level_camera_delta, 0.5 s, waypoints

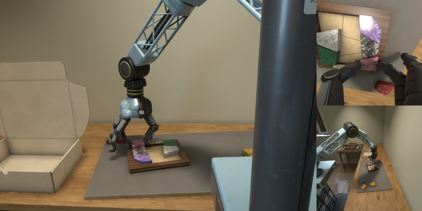R -101 482 998, -3 100 0, -98 -3 -22, 40, tips 0 -34 175, 30 94 176, 0 29 178, -30 95 176. Base. Camera 544, -2 33 94, 100 5 0

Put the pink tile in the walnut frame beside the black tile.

R499507499500500500485t500516496i500500500m500477492r500500500 B500500500
